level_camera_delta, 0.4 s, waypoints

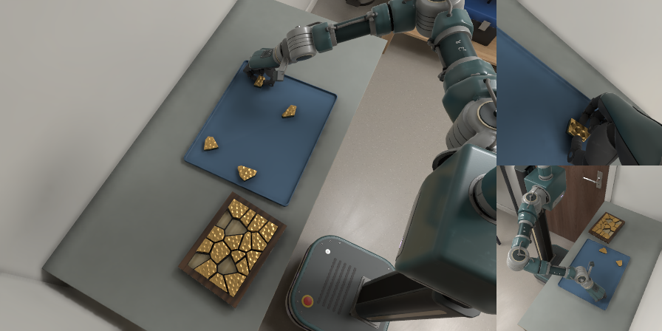R 40 893 702, 0 100 0, -90 0 43, 9, tips 18 29 107, 18 63 108, 6 43 68, -10 40 61, -21 40 55. Base. Camera 1759, 0 91 42, 100 0 0

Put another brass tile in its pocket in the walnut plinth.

R497476487500500500491t501510495i502489495m500500496r500501497l500501497 B500500500
